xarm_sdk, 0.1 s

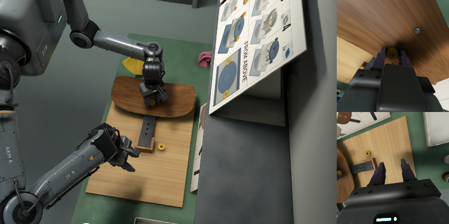R 355 -187 187, 40 11 -91, -6 -99 -14, 44. L 366 162 85, 0 0 -100, 84 54 0, 40. Base. Camera 516 -752 1349, -5 57 -82, 99 15 5
right.set_servo_cartesian([354.8, -186.7, 186.7, -171.3, -22.7, -6.6])
right.set_gripper_position(394)
left.set_servo_cartesian([365.9, 162.4, 85.0, 179.7, -0.1, 122.4])
left.set_gripper_position(363)
base.move(0.0, 0.0, 0.0)

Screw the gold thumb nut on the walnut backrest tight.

right.set_servo_cartesian([354.9, -186.6, 186.7, -171.3, -22.6, -6.6])
left.set_servo_cartesian([365.6, 161.5, 85.1, 179.7, -0.1, 136.3])
base.move(-0.1, -0.1, 0.0)
